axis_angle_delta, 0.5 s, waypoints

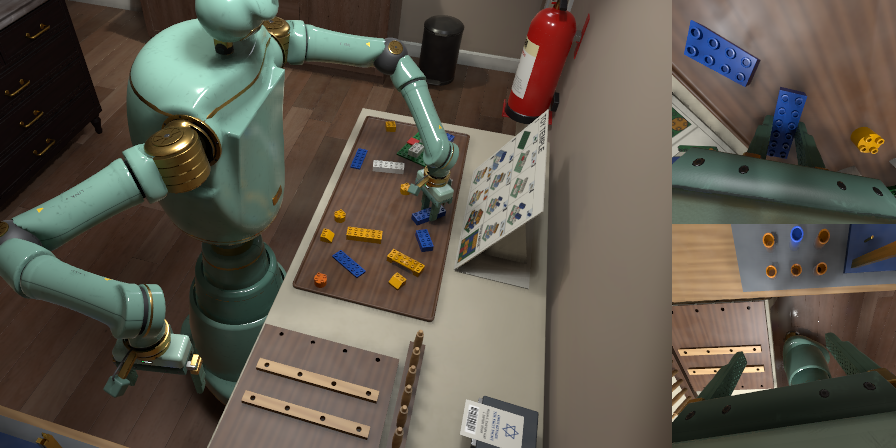R 158 -562 225, 0 0 -100, -99 -17 0, 110. L 523 201 27, 0 1 -100, -68 74 1, 31. Base. Camera 546 -927 1091, -18 68 -72, 96 28 2

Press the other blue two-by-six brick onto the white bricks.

left position: -0.3 1.3 1.7; rotation: 0.01 0.00 -1.00 5.1; gripper: 0.0
base: 0.0 0.0 0.0
